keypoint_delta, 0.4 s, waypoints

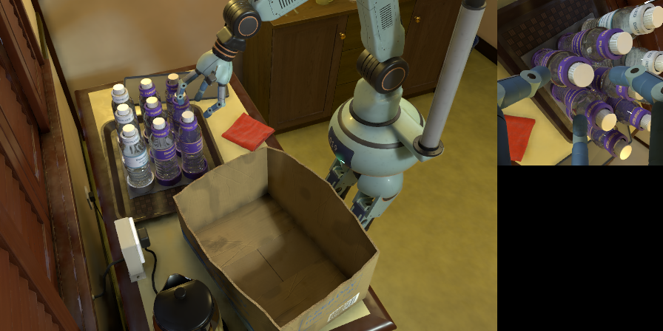R -134 767 945, -48 85 -20, -72 -26 64, 67, tips 0 -41 147, 35 21 147, -36 21 147. Base. Camera 1021, 0 73 69, 100 0 0

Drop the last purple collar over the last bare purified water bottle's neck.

R558472524507502499499501504t500500500i500500500m500500500 B500500500
